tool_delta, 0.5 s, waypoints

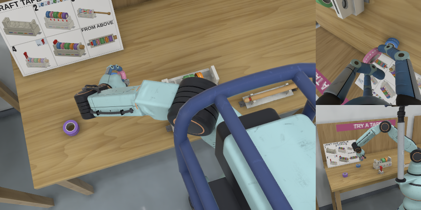R -113 1033 473, 29 72 63, -95 28 12, 51, tips 0 28 103, 34 15 149, -32 14 149. Base. Camera 1189, 1 94 34, 100 -1 0

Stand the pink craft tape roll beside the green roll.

R496355536530537455486t500499501i487498498m513498497 B500500500
